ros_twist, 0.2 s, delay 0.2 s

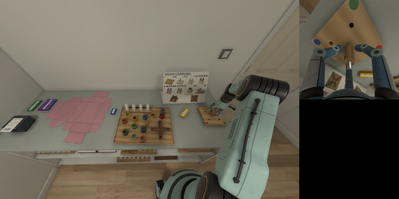R 459 -410 72, 0 0 -100, -25 97 0, 34, tips 0 -25 147, 22 13 147, -22 12 146. Base. Head -8 48. Camera 47 200 766, 67 -9 -74, -13 -99 0

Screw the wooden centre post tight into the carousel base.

twist: {linear: {x: 0.000, y: 0.000, z: 0.000}, angular: {x: 0.00, y: 0.00, z: 0.02}}
gripper: {position: 0.035}
thumb: {thumb_x: 0.000, thumb_y: 0.000, thumb_z: 0.000}
index: {index_x: 0.000, index_y: 0.000, index_z: 0.000}
middle: {middle_x: 0.000, middle_y: 0.000, middle_z: 0.000}
cmd_vel: {linear: {x: 0.000, y: 0.000}, angular: {z: 0.00}}
head: {pan: 0.00, tilt: 0.00}
